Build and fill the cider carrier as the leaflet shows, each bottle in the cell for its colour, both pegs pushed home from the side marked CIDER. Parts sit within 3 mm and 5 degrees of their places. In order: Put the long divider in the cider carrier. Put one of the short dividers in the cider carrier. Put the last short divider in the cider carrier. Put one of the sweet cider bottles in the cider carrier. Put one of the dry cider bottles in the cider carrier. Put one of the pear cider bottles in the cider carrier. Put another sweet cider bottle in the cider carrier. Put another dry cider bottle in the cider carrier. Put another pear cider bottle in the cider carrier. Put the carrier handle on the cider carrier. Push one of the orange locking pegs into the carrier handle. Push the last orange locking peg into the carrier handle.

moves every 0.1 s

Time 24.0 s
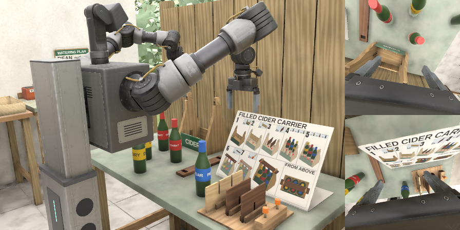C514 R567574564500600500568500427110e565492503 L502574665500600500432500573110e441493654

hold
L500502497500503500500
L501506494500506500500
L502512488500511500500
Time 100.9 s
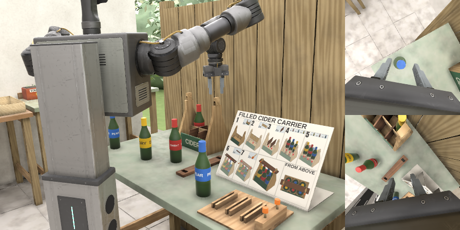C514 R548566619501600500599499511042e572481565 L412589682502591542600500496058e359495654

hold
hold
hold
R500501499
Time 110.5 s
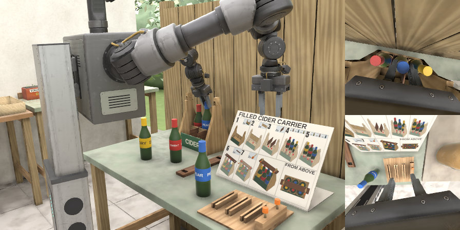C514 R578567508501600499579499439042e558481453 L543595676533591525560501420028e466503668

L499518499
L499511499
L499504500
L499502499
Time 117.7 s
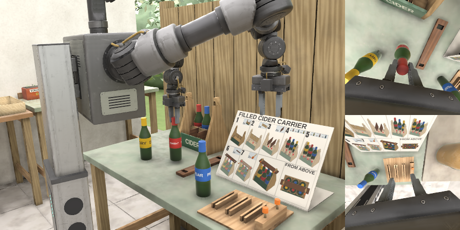C514 R578566508501600499579499439042e558481453 L499598622499600500568500427028e469502666

L514466524500502500500
L520464534500503499500
L522464538500503499500
L523465540501503499500
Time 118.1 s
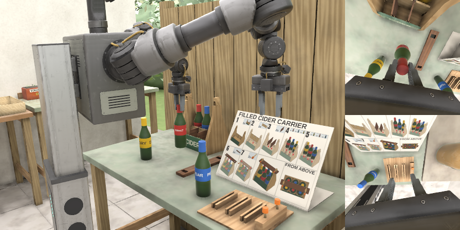C514 R578566508501600499579499439042e558481453 L506585634499600499565500424028e463493669

L523465540501503499500
L524467541501504499500
L525471542
L528480543501503500500
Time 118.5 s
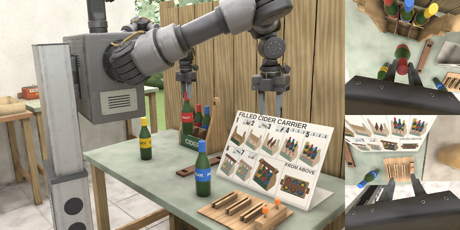C514 R578566508501600499579499439042e558481453 L516574650499600500562500422028e460487668

L530489543500503499500e515495489
L527496537
L522498528501501499500
L512499516
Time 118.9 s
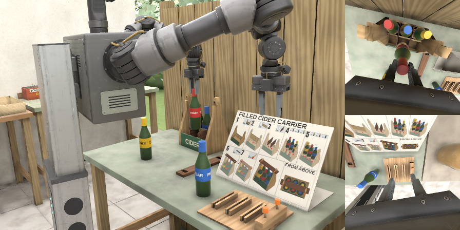C514 R579567508501600499579499439042e558481453 L526572663500600500560500420028e466486664

hold
hold
hold
hold
hold
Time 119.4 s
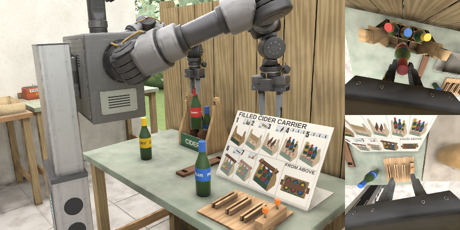C514 R578566508501600499579499439042e558481453 L526573664500600500560500420028e467487663

hold
hold
L499498498
hold
hold
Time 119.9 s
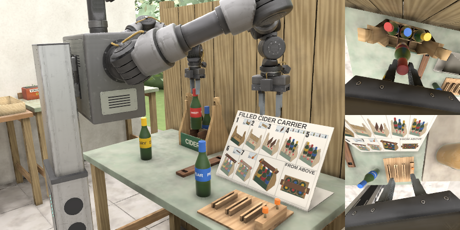C514 R578566508501600499579499439042e558481453 L526573663500600500560500420028e467487663

hold
L504500503
L507504506499501500500
L507507505
L503509502
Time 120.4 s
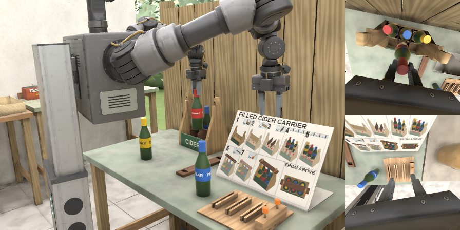C514 R578566508501600499579499439042e558481453 L528575665499600499560500420028e469488662

L501509500
L499511499
L499515499
L499520499
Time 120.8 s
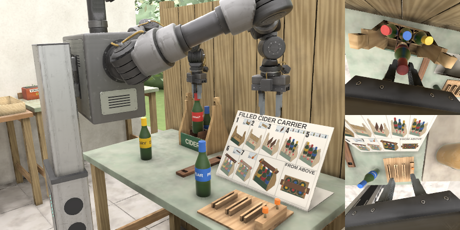C514 R578566508501600499579499439042e558481453 L529580665500600500559500420028e470492663

L499524500
L499525500
L499525500
L500525499
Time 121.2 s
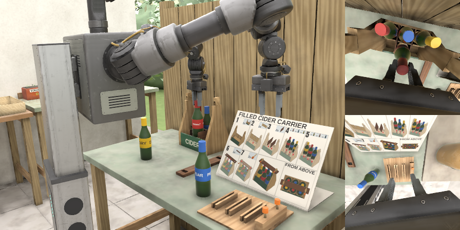C514 R578566508501600499579499439042e558481453 L529590665500600499559500420028e471498664

L499523499
L500520499
L499515500
L499510500
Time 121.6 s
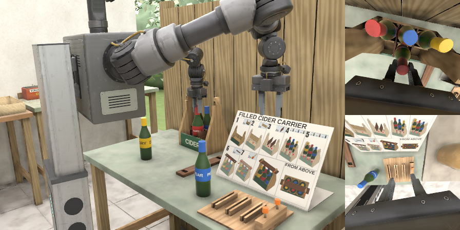C514 R578566508501600499579499439042e558481453 L529599665500600499559500420028e472504664

L499504499
hold
hold
L500501500
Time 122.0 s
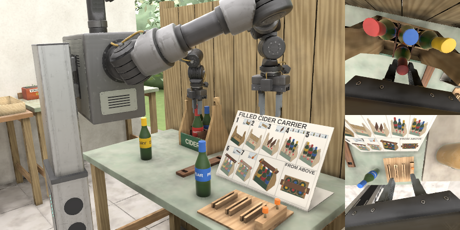C514 R578566508501600499579499439042e558481453 L528600665500600500559500420028e472504664

hold
L500499500500500500500
hold
hold
hold
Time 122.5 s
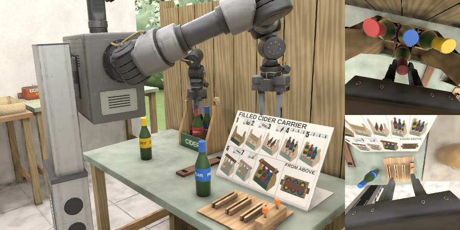C514 R578566508501600499579499439042e558481453 L529600665499600500559500420028e472504664

L500498500
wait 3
L500500500500500500514
hold
hold
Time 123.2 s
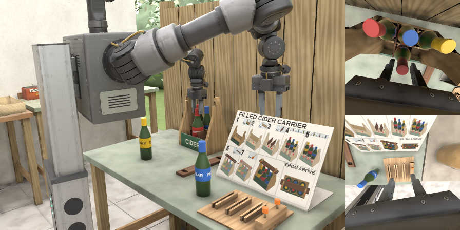C514 R578566508501600499579499439042e558481453 L529600665499600499559500420042e473505664

L499500500
L499497500
L499487500
L497476498
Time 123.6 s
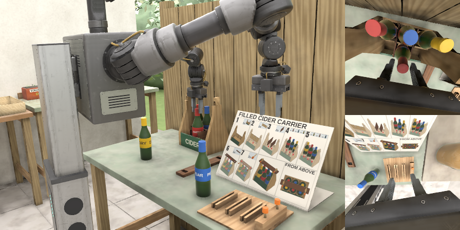C514 R578566508501600499579499439042e558481453 L529597665500600499559500420042e472504664

L488470493499502502500
L474473486497504504503
L458484480496507507500
L447494475494509508506
